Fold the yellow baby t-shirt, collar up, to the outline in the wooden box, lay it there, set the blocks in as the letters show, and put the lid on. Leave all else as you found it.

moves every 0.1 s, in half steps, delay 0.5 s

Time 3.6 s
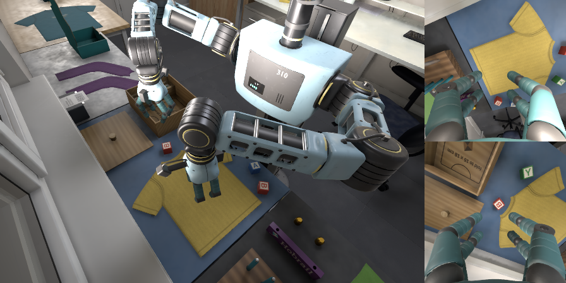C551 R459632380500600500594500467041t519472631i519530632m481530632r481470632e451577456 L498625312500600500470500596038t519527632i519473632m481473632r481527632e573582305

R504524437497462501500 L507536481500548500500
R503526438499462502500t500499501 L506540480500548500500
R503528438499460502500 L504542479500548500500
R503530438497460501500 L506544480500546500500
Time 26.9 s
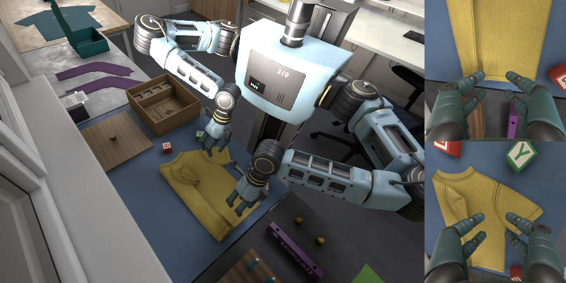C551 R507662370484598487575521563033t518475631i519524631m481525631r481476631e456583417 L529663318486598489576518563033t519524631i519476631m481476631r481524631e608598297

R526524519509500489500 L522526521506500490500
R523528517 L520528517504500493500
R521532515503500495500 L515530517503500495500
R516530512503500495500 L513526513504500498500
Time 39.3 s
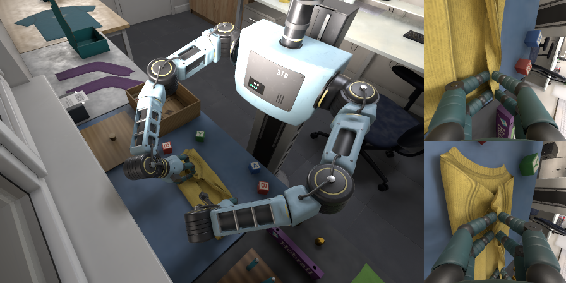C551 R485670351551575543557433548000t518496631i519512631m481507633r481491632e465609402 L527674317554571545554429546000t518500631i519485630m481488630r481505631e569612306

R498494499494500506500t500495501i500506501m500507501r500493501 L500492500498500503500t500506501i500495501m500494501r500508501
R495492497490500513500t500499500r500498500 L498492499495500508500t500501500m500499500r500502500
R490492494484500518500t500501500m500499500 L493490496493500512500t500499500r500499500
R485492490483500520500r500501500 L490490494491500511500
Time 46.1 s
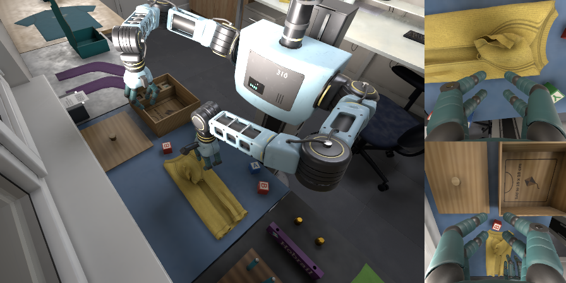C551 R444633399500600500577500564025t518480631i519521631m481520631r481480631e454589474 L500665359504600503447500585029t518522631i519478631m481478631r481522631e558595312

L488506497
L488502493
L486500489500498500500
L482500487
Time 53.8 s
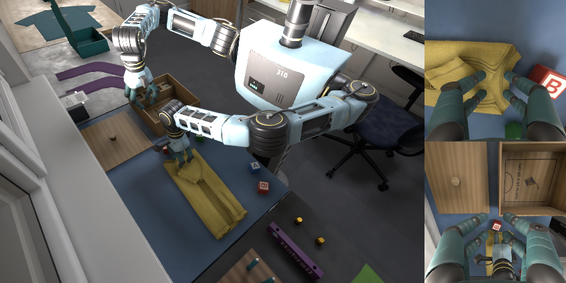C551 R445633399500600500577500564025t518480631i519521631m481520631r481480631e454589474 L477676368506599491439511579028t519521631i519478632m481478631r481521631e539603338

Lt500497501i500506500m500505500r500497501
L503506499502500501500t500497501i500506500m500505500r500497501
L503506499t500496501i500506500m500505500r500496501
Lt500495500i500506499m500506500r500495500
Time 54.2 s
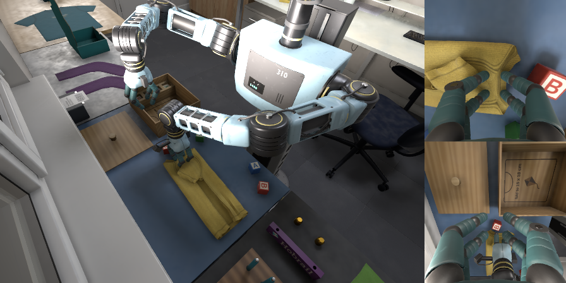C551 R445633399500600500577500564025t518480631i519521631m481520631r481480631e454589474 L477677368507599491439511579015t519515630i519484631m481483631r481515630e539603338

L503506499502500501500t500495500i500507499m500506500r500495500
Lt500494500m500506500r500495500
L503506499503500502500t500494500i500501500m500501500r500495500
Lt500498499i500501499r500494500
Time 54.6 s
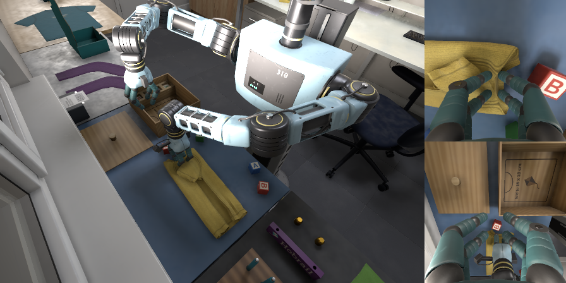C551 R445633399500600500577500564025t518480631i519521631m481520631r481480631e454589474 L477677368506599491439511579007t519511631i519488632m481487631r481512631e539603337

Lr500494500
Lt500496498i500506498m500505498r500497498
Lt500492497i500510496m500510496r500492495
Lt500489496i500515494m500515494r500488493
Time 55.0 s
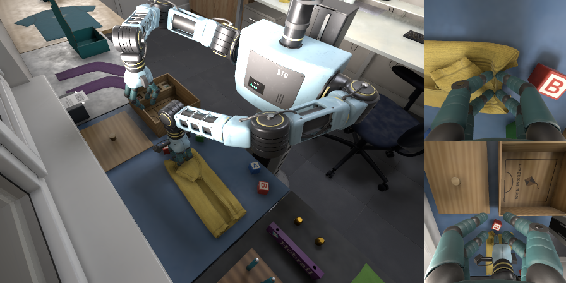C551 R445633399500600500577500564025t518480631i519521631m481520631r481480631e454589474 L477676367506600492439510579001t519507632i519489632m481490632r481507632e539603337

Lt500489495i500516493m500515493r500486493
Lm500515494
hold
hold
L503502499502500501500t500483491i500525487m500523488r500478487
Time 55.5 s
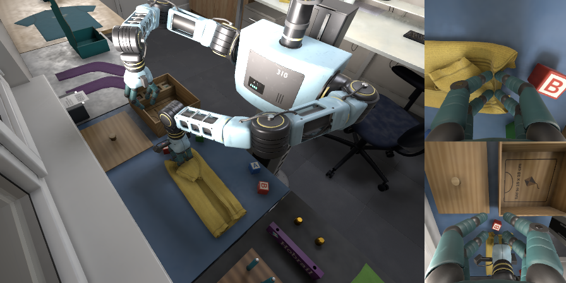C551 R445633399500600500577500564025t518480631i519521631m481520631r481480631e454589474 L477677367506600493439509579000t519506632i519489632m481490631r481506631e539603336

L503498499503500502500t500476485i500536477m500534478r500467477
L503494499505500503500t500473482i500539472m500537473r500464472
L504488498505500503500
L506482499505500503500m500537473
L506478499504500505500
L506474499506500506500
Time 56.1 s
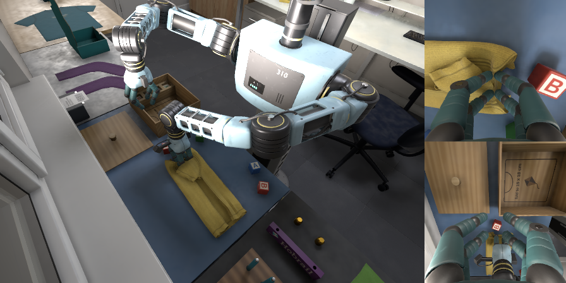C551 R445633399500600500577500564025t518480631i519521631m481520631r481480631e454589474 L477677367505600493439509579000t519505632i519489632m481491631r481506632e539602336

L505474496506500506500
L505474496507500504500
L505474496507500504500
L506474499507500504500
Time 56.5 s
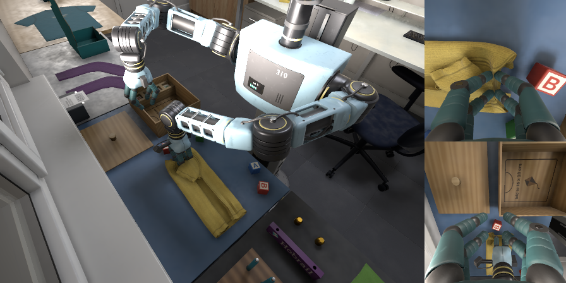C551 R444633398500600500577500564025t518480631i519521631m481520631r481480631e454589474 L477675367504600496439506579000t519505631i519489632m481491631r481506631e541601333

L504474498507500504500
L506478499505500503500
L504480498505500503500
L504484498e507488493
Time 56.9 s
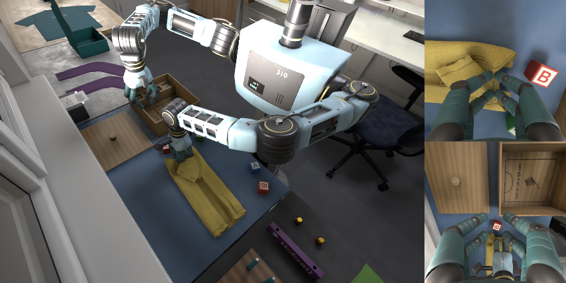C551 R444633398500600500577500564025t518480631i519521631m481520631r481480631e454589474 L477670367500600499439501579000t519505632i519489632m481491631r481506631e543599330

L503486499502500504500
hold
hold
hold
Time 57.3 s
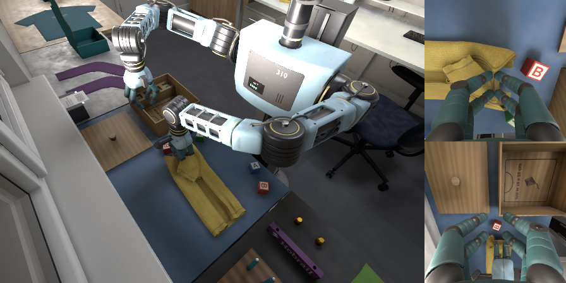C551 R444633399500600500577500564025t518480631i519521631m481520631r481480631e454589474 L478666367498600502439497579000t519505632i519490632m481491631r481506631e544598327

hold
L503494499502500501500
L503488499
L503480499503500502500
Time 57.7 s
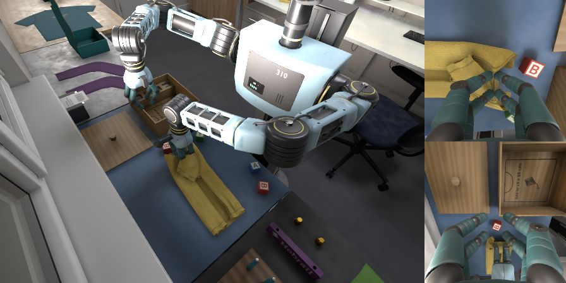C551 R444633399500600500577500564025t518480631i519521631m481520631r481480631e454589474 L478664366497600504439495579000t519505632i519490632m481491631r481506632e545596326

L504476500505500503500
L506474499
L504470498504500505500
L505468496506500506500
L505468496506500506500
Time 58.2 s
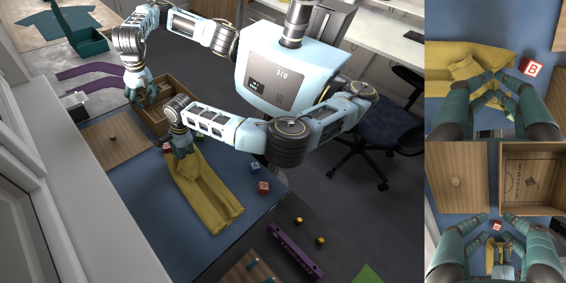C551 R444633399500600500577500564025t518480631i519521631m481520631r481480631e454589474 L478663366496600504439494579000t519505632i519490632m481491631r481506632e545596326

L505468496507500504500
L505468496507500504500
L506468494508500505500
L509470494507500507500
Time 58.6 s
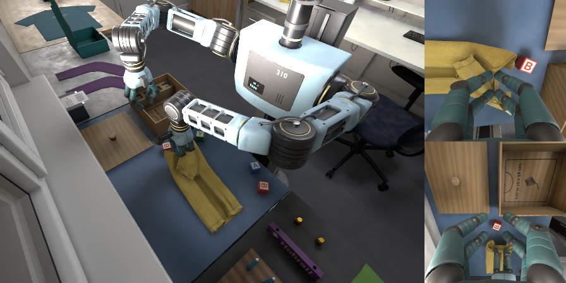C551 R444633399500600500577500564025t518480631i519521631m481520631r481480631e454589474 L478658366493600507440490579000t519505632i519490632m481491631r481506632e547594323

L510472492509500508500
L511474490511500509500
L512476489513500510500
L514478485513500510500
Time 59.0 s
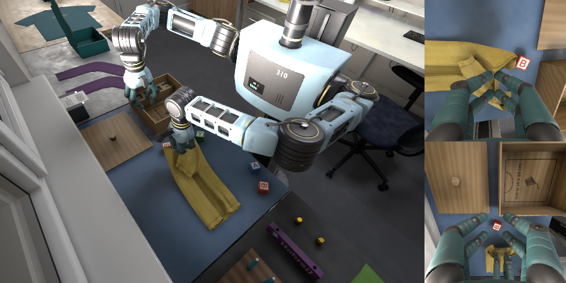C551 R444633399500600500577500564025t518480631i519521631m481520631r481480631e454589474 L478654366491599511440486579000t519505632i519490632m481491631r481506632e549592322

L515480483511500509500
L516482482511500509500
L518486483509500508500
L518488483509500508500
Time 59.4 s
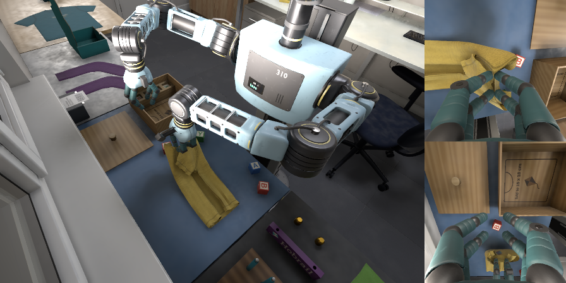C551 R444633399500600500577500564025t518480631i519521631m481520631r481480631e454589474 L480648364485597517441478577000t519505632i519490632m481491631r481506632e554591316

L517490485508500505500
L514492485508500505500
L512494489507500504500
L511494490505500503500
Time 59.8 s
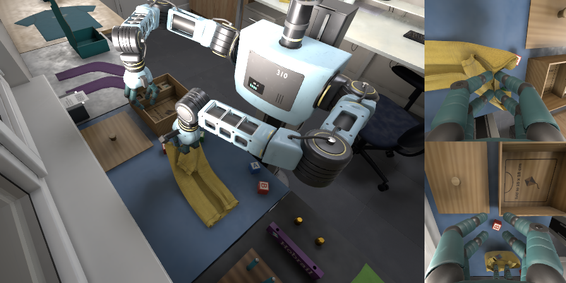C551 R444633399500600500577500564025t518480631i519521631m481520631r481480631e454589474 L481646362481595523442470576000t519505632i519490631m481491631r481506632e558592312

L509496494
L505498496502500501500
hold
hold
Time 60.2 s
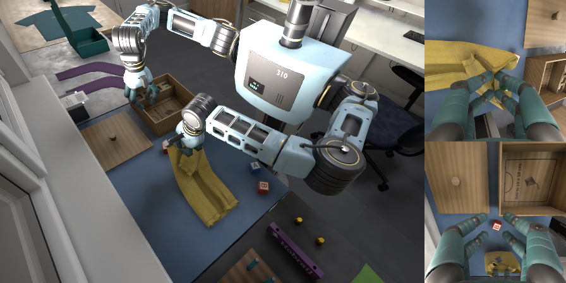C551 R444633399500600500577500564025t518480631i519521631m481520631r481480631e454589474 L484644359477593528443464574000t519505632i519490631m481491631r481506632e564593308

hold
hold
L508498495501500503500
L510498492
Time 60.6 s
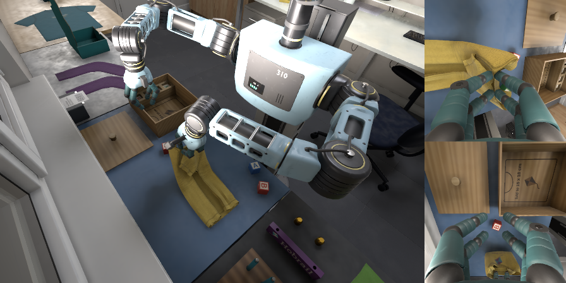C551 R444633399500600500577500564025t518480631i519521631m481520631r481480631e454589474 L484644358476593529444463574000t519505632i519490631m481491631r481506632e566594307

L513498487502500504500
L515500483503500502500
L517500480505500503500
L520500479505500503500
L521500478505500503500
L522500476504500505500
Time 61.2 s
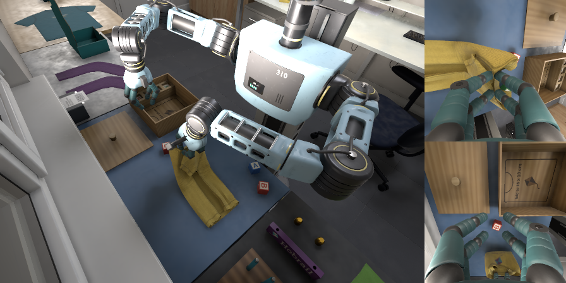C551 R444633399500600500577500564025t518480631i519521631m481520631r481480631e454589474 L485644357475592529444462574000t519505632i519490631m481491631r481506632e567594306

L523500474506500506500
L522498472506500506500
L524500470507500504500
L525500468507500504500
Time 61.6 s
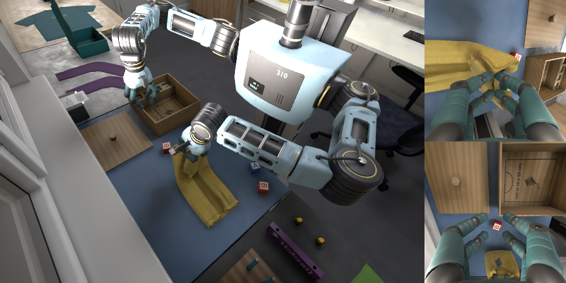C551 R444633399500600500577500564025t518480631i519521631m481520631r481480631e454589474 L487644354474591531445459572000t519505632i519490631m481491631r481506632e571595304

L526502469508500505500
L526500469507500507500
L526504469507500507500
L527506468507500507500
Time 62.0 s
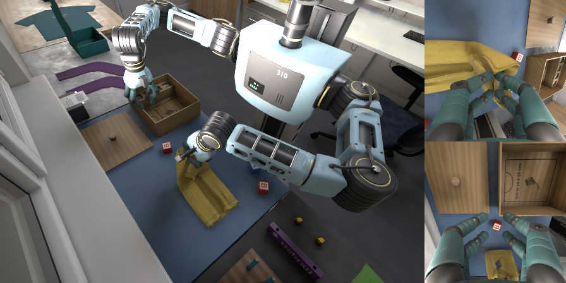C551 R444633399500600500577500564025t518480631i519521631m481520631r481480631e454589474 L491644350471589534446455571000t519505632i519490631m481491631r481506632e577597301

L527512468509500508500
L526516467509500508500
L525520468509502508500
L524524470509502508500
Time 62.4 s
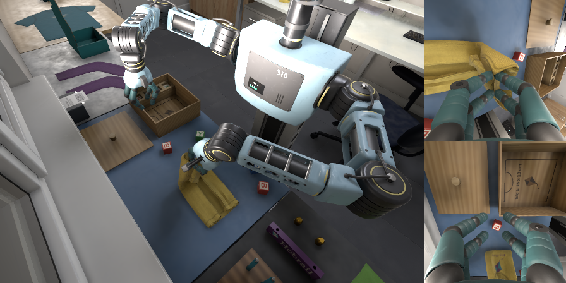C551 R444633399500600500577500564025t518480631i519521631m481520631r481480631e454589474 L495644344468587538447450569000t519505632i519490631m481491631r481506632e584599299

L525526471509500508500
L524528473510500506500
L521528473510500506500e535514501
L520528475509500508500
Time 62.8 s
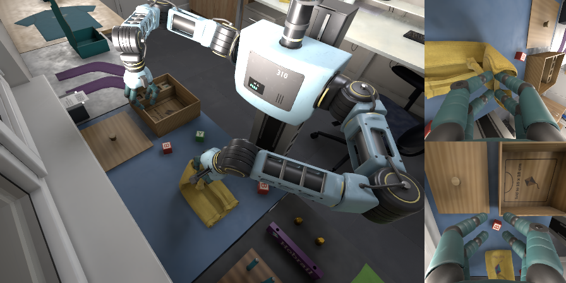C551 R444633398500600500577500564025t518480631i519521631m481520631r481480631e454589474 L499646339464583542450444566000t519505632i519490631m481491631r481506632e592602297

L519530477507500507500
L517530480506500506500
L516528482506500506500
L515528483
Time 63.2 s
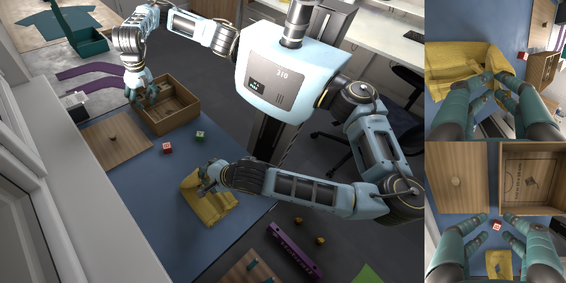C551 R445633398500600500577500564025t518480631i519521631m481520631r481480631e454589474 L503651333460578548453438563000t519505632i519490631m481491631r481506632e601607297

L515528483505500503500
L514530485505500503500
L511528486504500505500
L509526489504498505500
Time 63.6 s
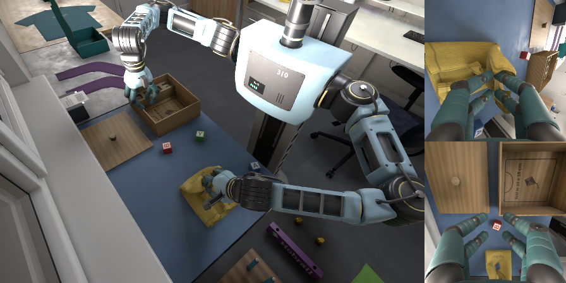C551 R445633398500600500577500564025t518480631i519521631m481520631r481480631e454589474 L505656330457575551456433560000t519505632i519490631m481491631r481506632e605609297

L510524492
L509522494503500502500
L509518494503500502500
L506516494503500502500
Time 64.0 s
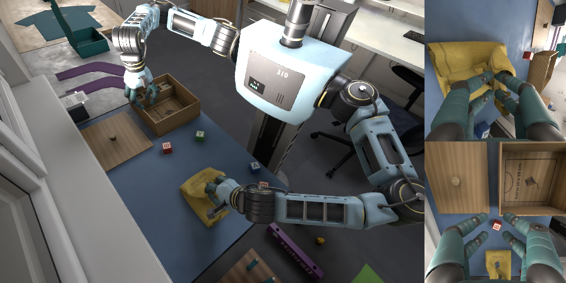C551 R445633398500600500577500564025t518480631i519521631m481520631r481480631e454589474 L507661327456572553457431558000t519506632i519490631m481491631r481506632e608612298

hold
hold
hold
hold
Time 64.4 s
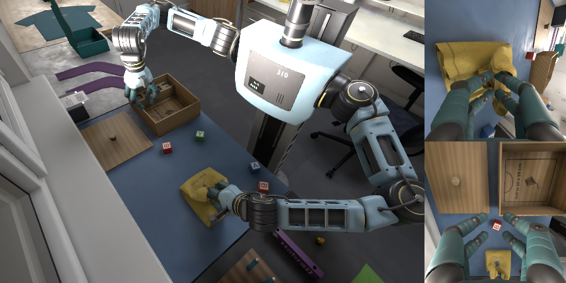C551 R445633398500600500577500564025t518480631i519521631m481520631r481480631e454589474 L508665326454570554458429557000t519506632i519490631m481491631r481506632e609614299

L503502499
L504502498498500499500
L507504497
L509506494497500498500
L509506494495500497500
L510508492495500497500
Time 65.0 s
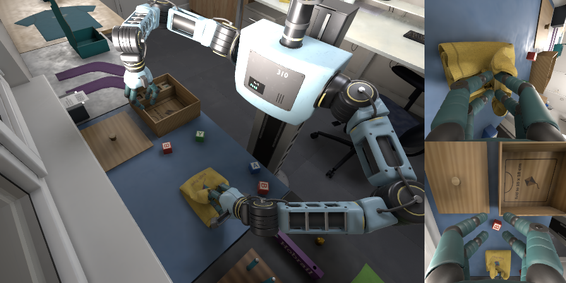C551 R445633398500600500577500564025t518480631i519521631m481520631r481480631e454589474 L509667325454570555458428556000t519506632i519490631m481491631r481506632e610615299

L508506491495500497500
L508506491495500497500
L507506493
L507504497497500498500
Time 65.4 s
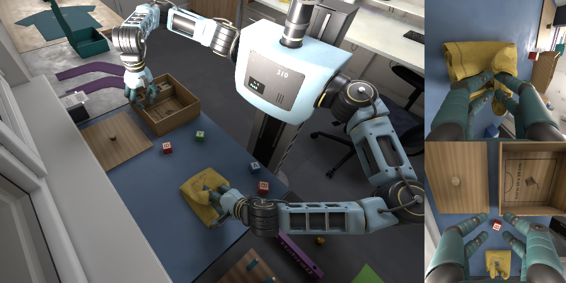C551 R445633398500600500577500564025t518480631i519521631m481520631r481480631e454589474 L510668324455571554457430557000t519506632i519490631m481491631r481506632e610615299

L504502498
L503500499
hold
hold
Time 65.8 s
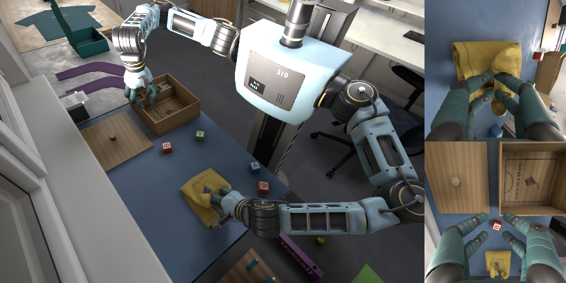C551 R445633398500600500577500564025t518480631i519521631m481520631r481480631e454589474 L511669322456573552456432559000t519505632i519490631m481491631r481506632e610614299

L502498501498500499500t500476485i500535476m500533477r500467475
L502496501t500491493i500519489m500517490r500484489
L502496501497500498500t500509498i500498498m500496498r500506498
L503496499t500515500i500489500m500488500r500515500
L504498498498500496500t500516501i500486501m500485501r500516501
L506498499498500496500t500510501i500489501m500489501
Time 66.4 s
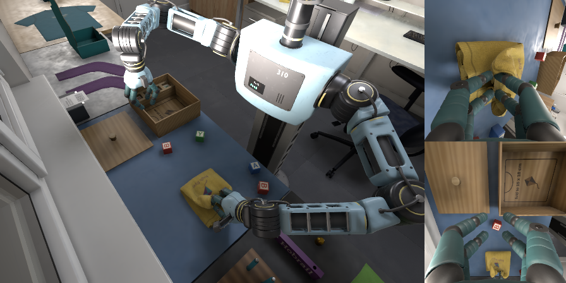C551 R445633398500600500577500564025t518480631i519521631m481520631r481480631e454589474 L511670322457574551456433559000t519505632i519490631m481491631r481506632e610614299

L507498497493500493500t500503500i500495500m500495500r500505500
L508498495489500491500i500499500m500499500r500501500
L510496492486500489500t500499500
L512498489484500488500t500498500i500504500m500503500r500495499
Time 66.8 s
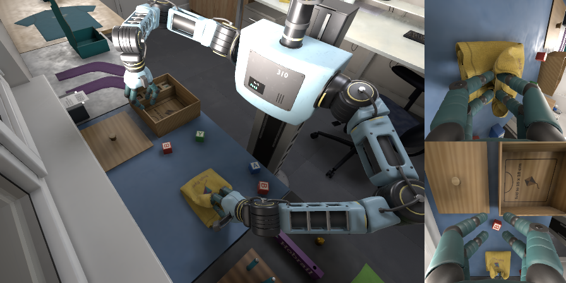C551 R445633398500600500577500564025t518480631i519521631m481520631r481480631e454589474 L511669322457575550455434560014t519516631i519486630m481486630r481514631e610613299

L514498485482500487500t500494498i500509498m500508498r500490497
L515498483482500487500t500499500i500500501m500500501r500501500
L515498483484500488500t500501501i500497501m500498501r500503501
L515496483485500486500t500503501
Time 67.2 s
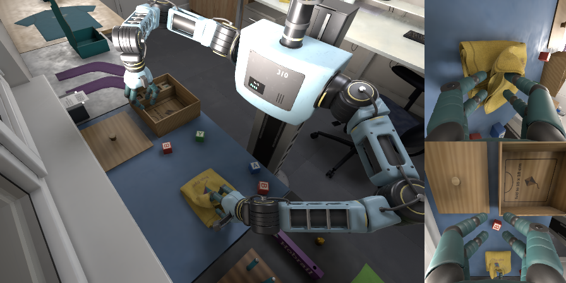C551 R445633398500600500577500564025t518480631i519521631m481520631r481480631e454589474 L512669321461579547452439563027t519522631i519478631m481478631r481522631e609612298

L518496483485500486500
L519494481484500488500i500499500r500501500
L521492482484500488500
L521488482484500488500
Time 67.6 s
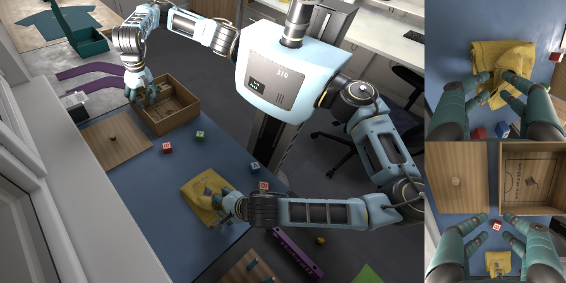C551 R445633398500600500577500564025t518480631i519521631m481520631r481480631e454589474 L515669318467586539448449569020t519519630i519483631m481482630r481517630e609610298

L518486486485500486500
L515484491485502486500
L512480496486500489500
L512474500486500489500e488476497
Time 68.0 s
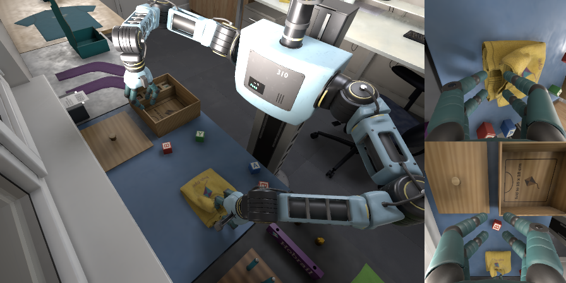C551 R445633398500600500577500564025t518480631i519521631m481520631r481480631e454589474 L517669315473591532445458572026t519521631i519479631m481479631r481521631e608608298

L511466505487500490500
L512460507487500490500
L512454507489500491500
L514452508489500491500
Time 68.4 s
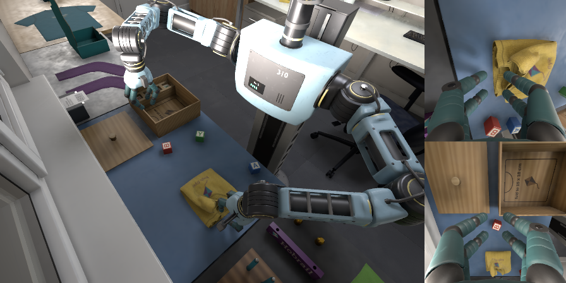C551 R445633398500600500577500564025t518480631i519521631m481520631r481480631e454589474 L521666312481596523442470576026t519521631i519479631m481479631r481521631e607605297

L515452510489500491500
L515454510489500491500
L515458510489500491500
L514462508491500492500
